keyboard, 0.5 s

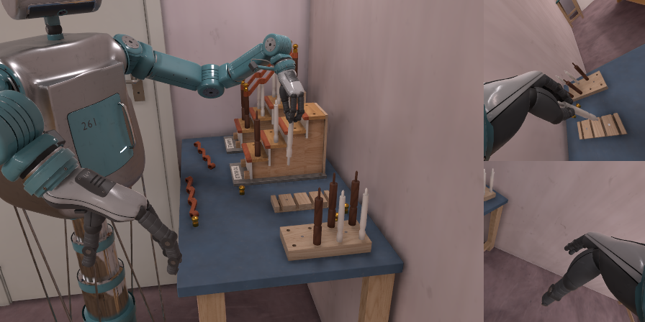R -158 340 441, 6 100 0, 99 -6 -13, 96, tips 15 -12 123, 21 106 124, 4 106 125. L 133 414 1191, 0 100 1, -45 -1 89, 7, tips 16 -34 124, 24 -55 125, 7 -56 125. Base. Camera 1597, -2 42 91, 100 4 0

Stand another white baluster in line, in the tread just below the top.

L> d7 r58 w102 q10 x7
